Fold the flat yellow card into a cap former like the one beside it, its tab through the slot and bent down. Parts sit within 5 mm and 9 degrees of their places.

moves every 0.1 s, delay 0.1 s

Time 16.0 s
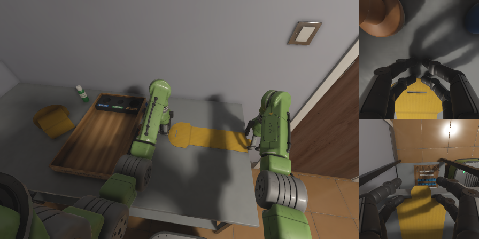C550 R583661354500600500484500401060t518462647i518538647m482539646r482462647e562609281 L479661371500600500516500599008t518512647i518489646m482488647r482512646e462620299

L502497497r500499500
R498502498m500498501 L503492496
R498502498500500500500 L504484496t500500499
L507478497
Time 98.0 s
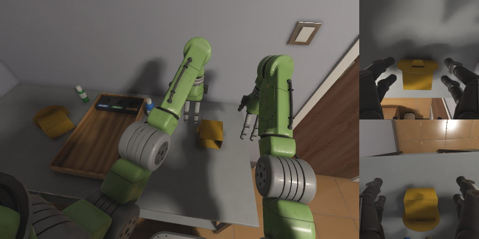C550 R567627356496600501483501401126t519427647i518574646m482574646r482426647e556591283 L509620365500600500516500599094t519555647i518446647m482446647r482554647e477582299

R503485498e501481501 L484497501t500515500i500483499m500483499r500517499e494499501
Li500489500e499501504
Lt500505500
Lt500502499
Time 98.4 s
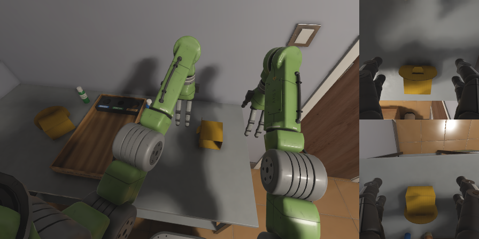C550 R568623355497600501483500401126t519426647i518574646m482574646r482426647e557584283 L504621366500600500517500599126t519573647i518426646m482426646r482574646e474583299

hold
hold
R498498499 L498499498
Lt500500501
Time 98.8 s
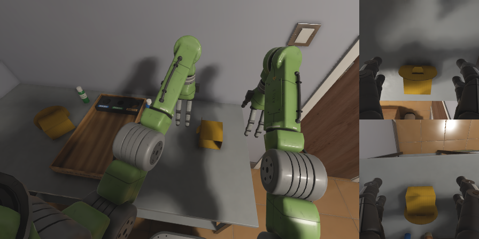C550 R568623355497600501483500401126t519426647i518574646m482574646r482426647e557584282 L504621366500600500517500599126t518574646i518426647m482426646r482574646e474583299

hold
hold
hold
hold
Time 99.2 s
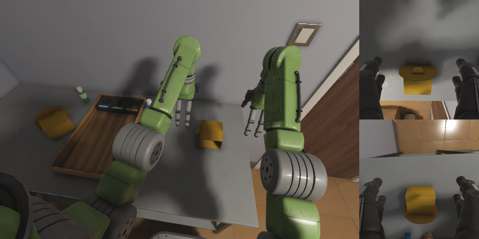C550 R568622355497600501483500401126t519426647i518574646m482574646r482426647e557584282 L504621366500600500516500599126t518574647i518426647m482426646r482574646e474583299

hold
hold
hold
hold
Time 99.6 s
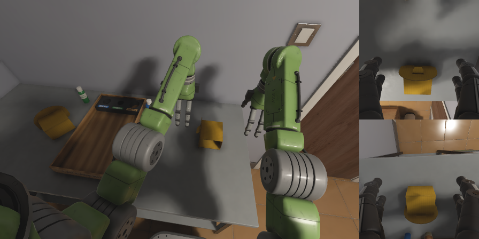C550 R568622355497600501483500401126t519426647i518574646m482574646r482426647e557584282 L504621366500600500516500599126t518574647i518426647m482426646r482574646e474583299

hold
hold
hold
hold
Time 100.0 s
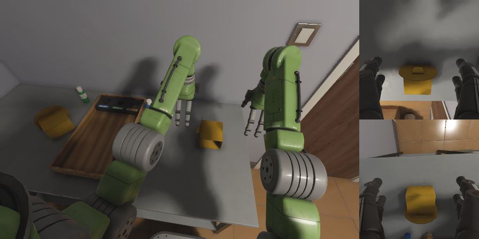C550 R568622355497600501483500401126t519426647i518574646m482574646r482426647e557584282 L504621366500600500516500599126t518574647i518426647m482426646r482574646e474583299

done
